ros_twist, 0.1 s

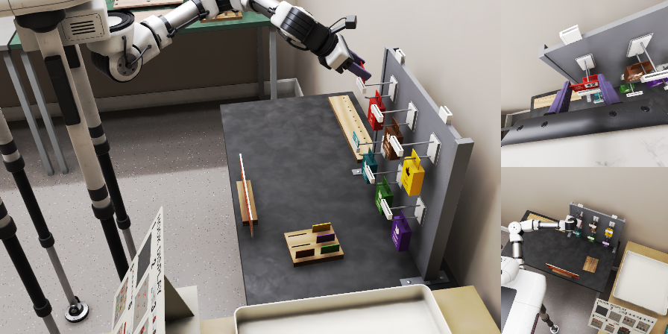R 839 -229 1141, 77 -3 -63, -14 -98 -13, 49. Base. Camera 289 -1301 1769, 17 76 -62, 97 -26 -5

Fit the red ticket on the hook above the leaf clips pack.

twist: {linear: {x: -0.008, y: 0.002, z: -0.013}, angular: {x: 0.00, y: 0.00, z: 0.00}}
gripper: {position: 0.043}
cmd_vel: {linear: {x: 0.000, y: 0.000}, angular: {z: 0.00}}
